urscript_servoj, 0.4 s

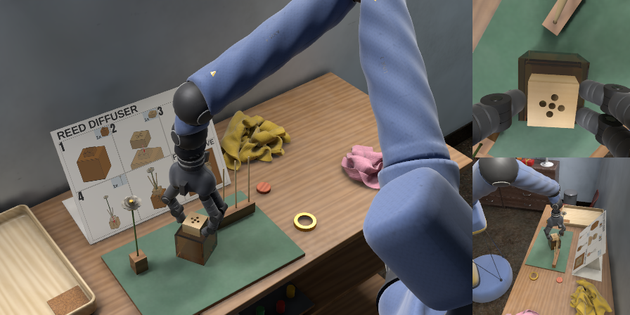R joints -25 127 9 123 -54 17 -30, 576 -503 119, 0 1 -100, -99 17 0, 50, tips 0 -37 176, 15 36 178, -15 36 178. Torso joints 579. Base. Camera 203 582 1263, 19 -75 -64, -97 -24 0
servoj([-0.4290, 2.2221, 0.1513, 2.1548, -0.9467, 0.2987, -0.5229])
rq_move(171)
set_thumb([0.000, -0.037, 0.176])
set_index([0.015, 0.036, 0.178])
set_middle([-0.015, 0.036, 0.178])
set_torso([0.579])
set_base([0.000, 0.000, 0.0000])

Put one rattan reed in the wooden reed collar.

servoj([-0.3757, 2.2339, 0.1513, 2.1565, -0.9736, 0.3457, -0.5252])
rq_move(166)
set_thumb([0.000, -0.039, 0.177])
set_index([0.015, 0.037, 0.178])
set_middle([-0.015, 0.037, 0.178])
